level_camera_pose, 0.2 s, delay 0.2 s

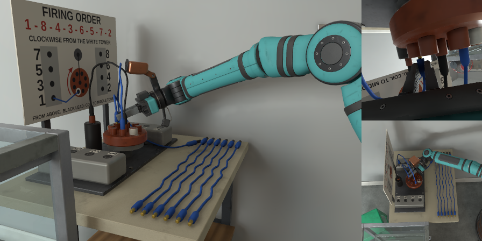R -199 206 959, -89 34 -32, 34 1 -94, 13. Camera 1142, 0 22 97, 100 0 0
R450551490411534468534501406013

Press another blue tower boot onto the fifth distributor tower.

R450555490412535468534501406000
